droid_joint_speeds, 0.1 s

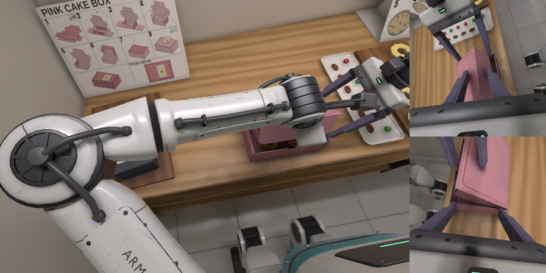R joints 102 51 -109 108 -65 54 -42, 443 -110 87, 1 51 -86, 100 -3 0, 110. L joints 114 34 -107 122 91 -45 -5, 410 -24 157, 24 -51 -83, -96 3 -29, 48. Torso joints 325. Base. Camera 209 248 627, 41 0 -91, -17 -98 -8

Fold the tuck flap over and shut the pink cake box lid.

[0.00, -0.01, 0.00, -0.01, 0.00, 0.00, 0.00, 0.14, -0.02, -0.08, -0.25, 0.21, -0.63, 0.18, 0.51, 0.63, 0.000, 0.000, 0.000, 0.00]
